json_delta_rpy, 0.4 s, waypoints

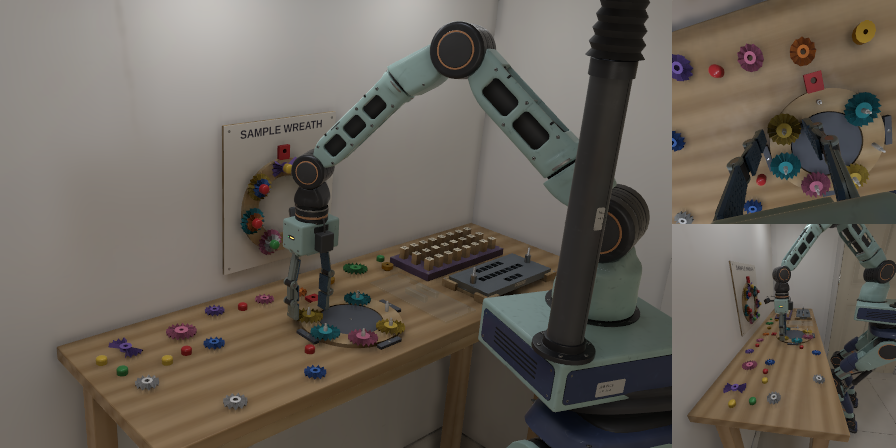R 411 363 819, -1 0 -100, 36 -93 0, 65. Base. Camera -856 788 1490, 88 -33 -35, -33 -94 5

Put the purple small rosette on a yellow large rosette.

{"arm": {"position": {"x": 17.0, "y": 36.5, "z": 32.4}, "rotation": {"roll": 0.7, "pitch": -1.5, "yaw": 0.0}}}
